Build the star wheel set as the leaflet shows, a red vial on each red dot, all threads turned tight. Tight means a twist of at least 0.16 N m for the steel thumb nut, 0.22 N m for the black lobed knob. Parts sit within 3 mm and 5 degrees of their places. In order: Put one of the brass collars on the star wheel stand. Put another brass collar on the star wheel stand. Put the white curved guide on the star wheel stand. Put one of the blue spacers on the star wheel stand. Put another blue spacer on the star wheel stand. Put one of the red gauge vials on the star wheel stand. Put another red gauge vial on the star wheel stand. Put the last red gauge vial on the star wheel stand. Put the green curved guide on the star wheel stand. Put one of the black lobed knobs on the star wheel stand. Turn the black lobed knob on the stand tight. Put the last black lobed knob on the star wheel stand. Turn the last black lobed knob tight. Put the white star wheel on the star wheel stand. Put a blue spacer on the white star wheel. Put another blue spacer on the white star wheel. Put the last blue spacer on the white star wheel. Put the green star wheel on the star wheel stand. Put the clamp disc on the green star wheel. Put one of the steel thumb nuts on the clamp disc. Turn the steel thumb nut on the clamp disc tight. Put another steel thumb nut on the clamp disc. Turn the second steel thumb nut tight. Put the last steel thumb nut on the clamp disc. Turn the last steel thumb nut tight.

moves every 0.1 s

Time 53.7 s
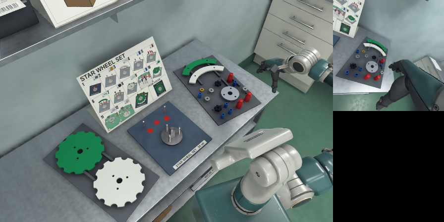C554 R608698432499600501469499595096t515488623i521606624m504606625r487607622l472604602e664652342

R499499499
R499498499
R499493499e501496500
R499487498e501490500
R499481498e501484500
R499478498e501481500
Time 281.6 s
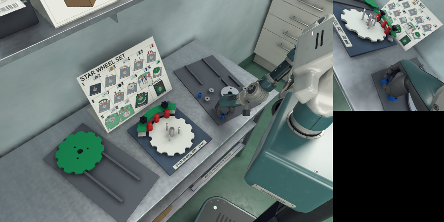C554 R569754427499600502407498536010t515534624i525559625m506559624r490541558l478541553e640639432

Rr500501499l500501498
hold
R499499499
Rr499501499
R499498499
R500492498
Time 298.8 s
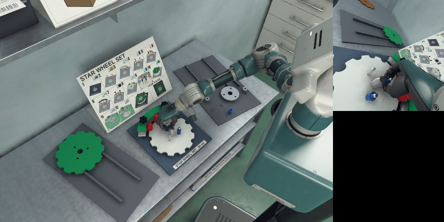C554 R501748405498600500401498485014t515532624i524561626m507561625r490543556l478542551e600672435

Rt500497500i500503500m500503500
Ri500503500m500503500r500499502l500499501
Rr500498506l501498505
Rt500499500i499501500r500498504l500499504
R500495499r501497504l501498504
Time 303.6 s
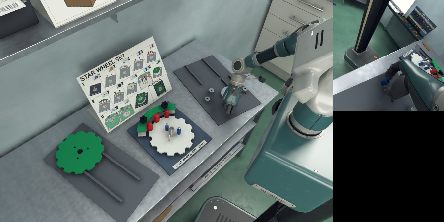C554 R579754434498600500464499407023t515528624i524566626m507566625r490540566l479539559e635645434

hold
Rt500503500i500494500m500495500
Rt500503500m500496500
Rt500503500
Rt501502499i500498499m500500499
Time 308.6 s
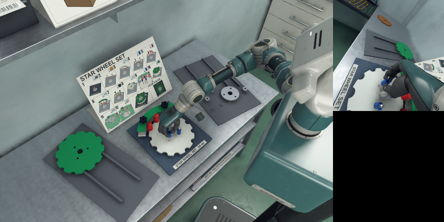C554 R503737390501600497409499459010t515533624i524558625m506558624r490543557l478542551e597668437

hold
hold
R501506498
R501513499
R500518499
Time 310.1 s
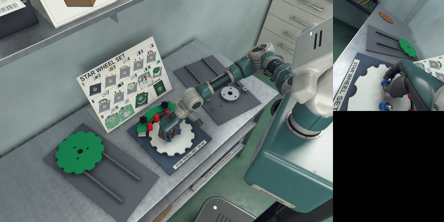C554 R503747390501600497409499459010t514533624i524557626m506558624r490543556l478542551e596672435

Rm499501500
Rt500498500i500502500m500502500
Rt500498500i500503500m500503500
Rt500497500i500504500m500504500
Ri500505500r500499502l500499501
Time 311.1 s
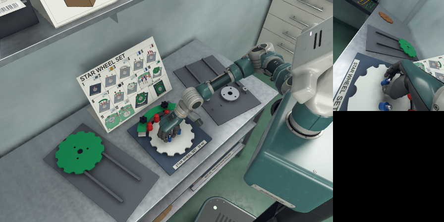C554 R503746390501600497409499459022t515529624i524566626m506565625r490540564l479539557e596671436

R500470498r500500502
R500467498l500500502
R501472499
R501482499r500500501
R500491498
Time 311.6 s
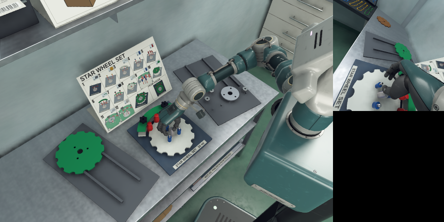C554 R503732390500600497409499459022t515529624i524566626m506565625r490540566l478539559e598665438

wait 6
R501500499
hold
hold
R500500498
hold
B501503502
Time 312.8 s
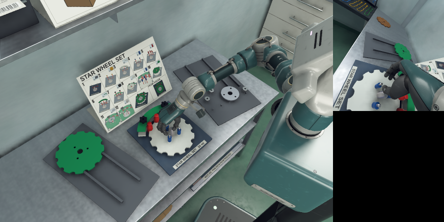C554 R503732390501600497409499459022t515529624i524566626m506565625r490540566l478539559e597665438

B505512509
B511526519
B516540529
B520550536
B522556541
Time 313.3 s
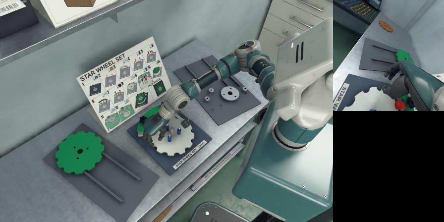C554 R485732374501600497412499452022t515529624i524566626m506565625r490540566l478539559e575666429

B523559543
B522558542
B520553539
B517544533
B513533525
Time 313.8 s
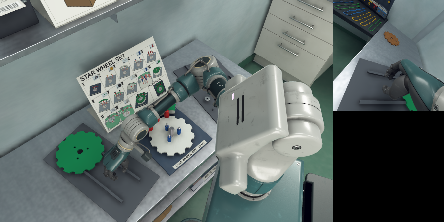C554 R453732338501600498420500440022t515529624i524566626m506565625r490540566l478539559e535665407

B508521516
hold
hold
hold
hold
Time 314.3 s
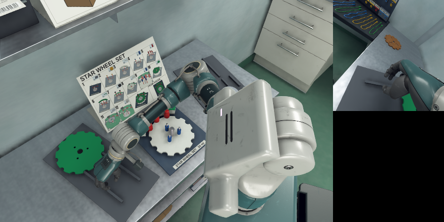C554 R449732332501600497422499438022t515529624i524566626m506565625r490540566l478539559e528665402

hold
hold
hold
hold
hold
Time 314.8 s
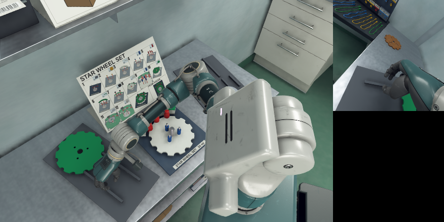C554 R448732332501600497422499438022t515529624i524566626m506565625r490540566l478539559e528665402

R499499501500502500500t500497500i499503499m500503500
R496498503500504500500t500491500i499508499m500509500
R490498509500508500500t500486500i500514500m500514500
R486499514500511501500t500483500i500517500m500517500
R483500517501514501500t500482500i500517500m500517500
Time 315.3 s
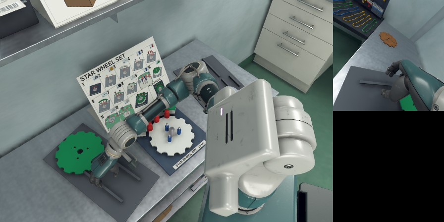C554 R445731335501600497416499446049t515515624i524580625m506580625r490540566l478539559e528666402

R483500517501515501500t500482500i500517500m500517500
R483500517501515500500t500482500i500517500m500517500
R482500517501514501500t501484499i500514499m500516500
R482500517500514501500i500509499
R482500517500515501500
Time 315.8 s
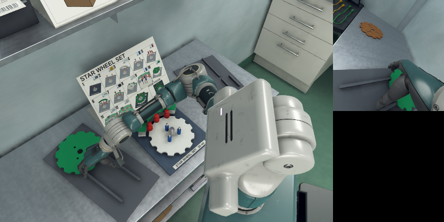C554 R435731345499600497404498471096t515489623i524605625m506605626r490540566l478539559e527668400

R483501518501515500500
R482501517501515500500
R482501517501515501500
R482501518501515501500
R483501517501515501500
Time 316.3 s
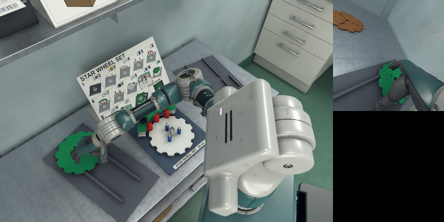C554 R425732355498600498400498498096t516488623i524604625m506606625r490540566l478539559e523671398

R482501517501515501500e489503495
R482502517501514500500
R482502518501514500500
R483502517501515500500
R483503517501515501500
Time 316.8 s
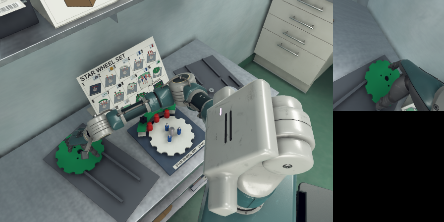C554 R415733365497600500403498525096t516488623i524604625m506606625r490540566l478539559e517674394

R482503517501515501500
R482504517501515500500
R482504517502515500500
R482505517502515500500
R482507517501514501500
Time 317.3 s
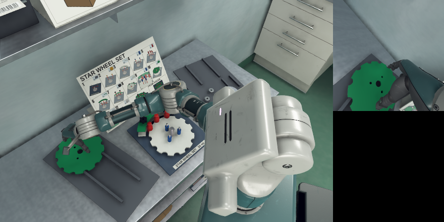C554 R405736374498600502414497550096t516488623i524604625m506606625r490540566l478539559e508677388

R482508517501514501500
R483511517501515500500
R483513516501515500500
R486517514501513500500e477502479
R489519511501510500500e480501480
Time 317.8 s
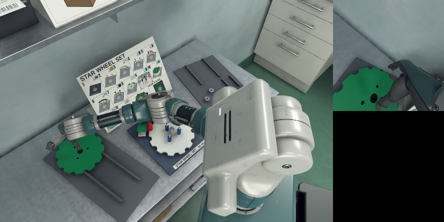C554 R396743383498600503429497571096t516488623i524604625m506606625r490540566l478539559e498679378

R494517506501507500500
R498513501
R501506499501501501500
hold
hold
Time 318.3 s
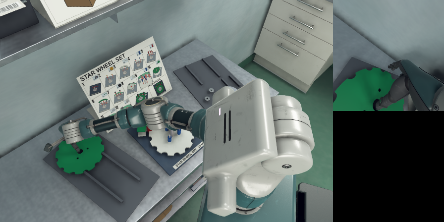C554 R394748385498600504434496575096t516488623i524604625m506606625r490540566l478539559e494680374

hold
hold
hold
R501499499
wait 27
R501503501
R502507503500501500500
R503511502
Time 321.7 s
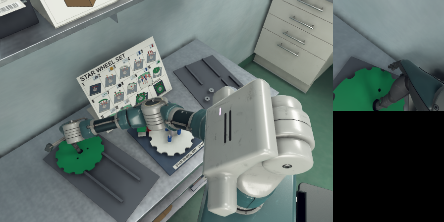C554 R394749386498600504434496575096t516488623i524604625m506606625r490540566l478539559e494681373

R502511500
R501509500
R501506499
R501503499
R501501498
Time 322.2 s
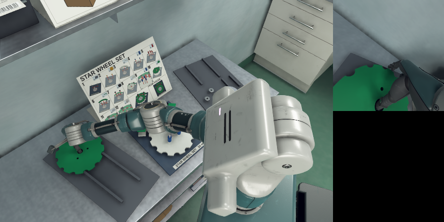C554 R395755386498600504435496575096t516488623i524604625m506606625r490540566l478539559e493682371

hold
Rt499507502i500497501m500497500
Rt499510502i500495501m500495500
Ri500496500
Rt500499500m500495500
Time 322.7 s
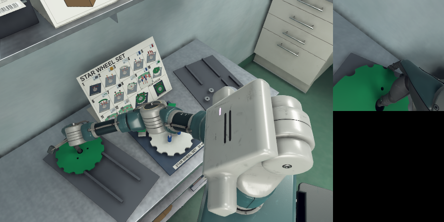C554 R395755386498600504435496575092t515494624i523600626m506602625r490540566l478539559e493682371

Rt500499500i500504499m500495500
Rm500495500
Rm500495500
Rm501500500
Rt500518503i500493502m500492500r500500498l501500499
Rt501536502i499483503m500484499r500500497l501500497
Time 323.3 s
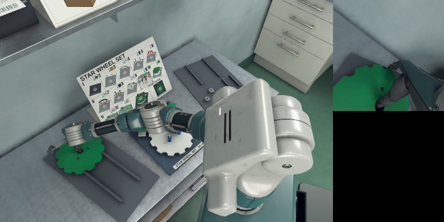C554 R395755386498600504435496575091t515494625i524602626m506597625r490540566l478539559e493682371

Rt502549498i499477503m499476497r500500497
Ri499480503m500474497r500500497l501500497
Ri499480503m500473497r500500497
Ri499479503r500500497l500500498
Rr500500497l500500498
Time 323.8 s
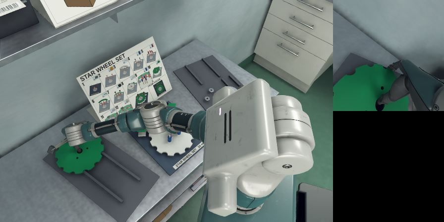C554 R395755386498600504435496575086t516498625i524599626m506598625r490540560l479539555e493682371

hold
Rt501545497r500501497l500501498
hold
R502499499
Rr499501499l500501499
hold
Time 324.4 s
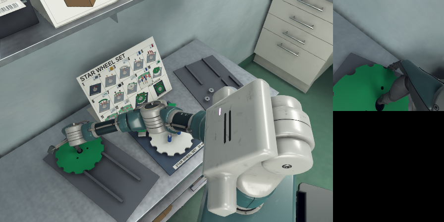C554 R395755386498600504435496575086t516498625i524599626m506598625r490541557l478541552e494682371

hold
R501497499t500545497r500501499l500501499
R501495499
R500491499
R501486499
R505477498
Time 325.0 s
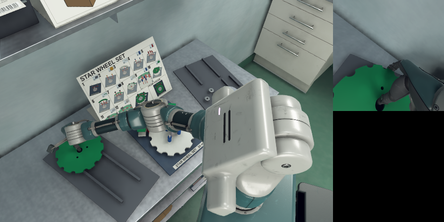C554 R395752386498600504435496575086t515498625i524599626m506598625r490542556l478542551e494682373

R511470496
R524467494e522492527
R537470492e531492531
R548475492e538493531
R552480492e540494528
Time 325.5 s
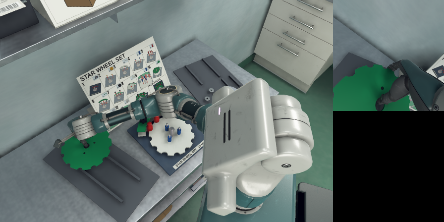C554 R409738384497600504435495576086t515498625i524599626m506598625r490542556l478542551e508678387

R554485494e542493526
R554488497e542490524
R555490500
R555492502
R556493505
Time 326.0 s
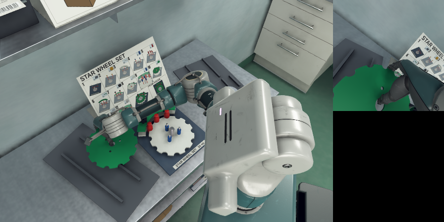C554 R437732384497600504435495576086t515498625i524599626m506598625r490542556l478542551e532673399

R555494508499499499500
R554496511
R554497514
R553497516t502544497i498479502r500501500
R552497519
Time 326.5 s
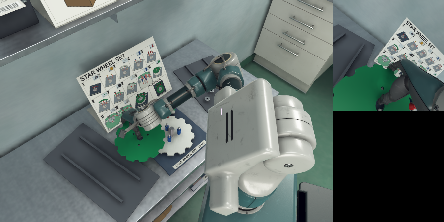C554 R466731391497600504434495575086t515498625i524599627m506597625r490542556l478542551e556657406

R550498521
R549498523
R546499524
R541501523
R533503520
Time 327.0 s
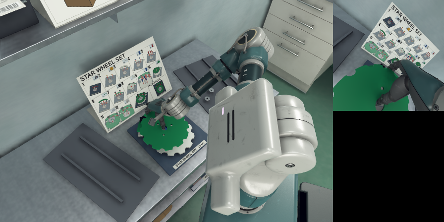C554 R490731404497600504434495575085t515497625i524598626m506597625r490543556l478542551e571633406

R525505516500500499500
R515507509
R506508503
hold
hold
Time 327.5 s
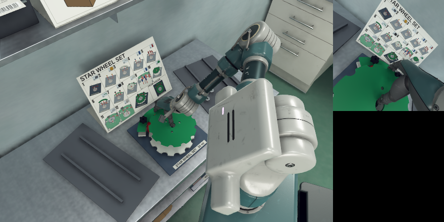C554 R497735409497600504434495575085t515497625i524598626m506597625r490543556l478542551e573629405

R501499499
hold
hold
R500501499499500500500
R500503499
R500505499499500499500
